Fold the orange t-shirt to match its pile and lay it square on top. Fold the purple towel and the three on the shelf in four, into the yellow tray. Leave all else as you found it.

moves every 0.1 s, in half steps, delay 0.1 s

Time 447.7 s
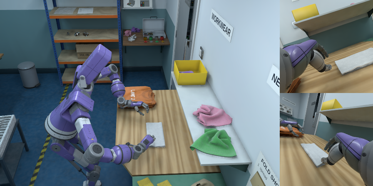C534 R516816567512578561564447556030t515524624i521569625m504570625r488570622e437764490 L513818651563571469424565496030t515476624i521431625m504430625r487430622e439758720

R487482511480480497500 L500482504498504502500
R487484515480480497500 L500484506
R487484517480480497500 L500484504498504502500
R489484521480480497500 L502484504
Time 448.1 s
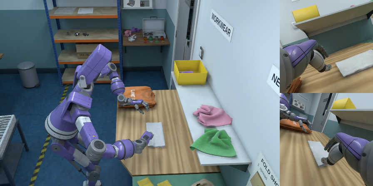C534 R513813569506586550553455572030t515524624i521569625m504570625r488570622e441757489 L513815652561571467424565497030t515476624i521431625m504430625r487430622e436755722

R489486523480482497500 L502484504498502502500
R487486525482482497500 L500486504500502502500
R486488527482484497500 L500486504500504502500
R488488529482484497500 L500486504
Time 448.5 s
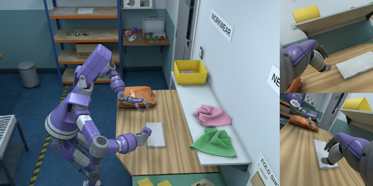C534 R510810573502592539542464583030t515524624i521569625m504570625r488570622e445751491 L513811652560572465423563498030t515476624i521431625m504430625r487430622e434753723

R490490529484484497500 L500486502498502502500
R490492529484484497500 L502488502498502502500
R488492529486484497500 L502488502
R490492531486486497500 L500490502500502500500
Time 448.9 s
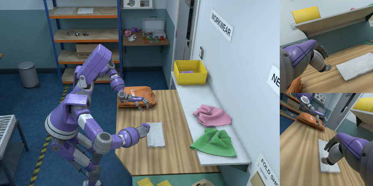C534 R508809578501596529533473590030t515524624i521569625m504570625r488570622e451747494 L513809653558572463422562499030t515476624i521431625m504430625r487430622e432751725

R490494529486488497500 L498490500
R490496531486488497500 L500492500498502502500
R490496527488488497500 L502492502498502502500
R493498526490488497500 L502492502
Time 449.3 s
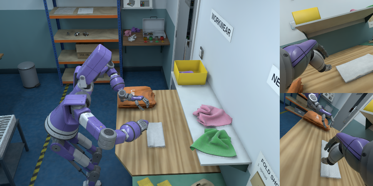C534 R506807585501598518522482596030t515524624i521569625m504570625r488570622e457743498 L513807653557572462421562499030t515476624i521431625m504430625r487430622e431750725

R493498524490490497500 L500494500500502500500
R493498522490492497500 L500494500
R495498522492492500500 L500494502500502502500
R495500520494492500500
